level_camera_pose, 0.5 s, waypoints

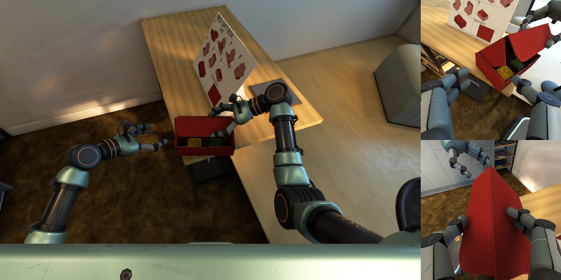R 14 553 426, -83 56 0, 0 -1 100, 75, tips 0 -50 145, 12 36 147, -12 50 147. L -195 569 385, 60 50 63, 76 -9 -64, 74, tips 0 46 146, 12 -46 147, -12 -45 147. Base. Head 0 57. Camera 1532, 0 84 54, 100 0 0
R503638357417556500500499600075t500500500i500500500m500500500 L451642346560550563576491436074t500500500i500500500m500500500 B500500500 E500500

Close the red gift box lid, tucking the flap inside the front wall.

R503643356417553519500466594000t500550488i500461488m500453489 L451638350567555550555508417075t500499500 E499500
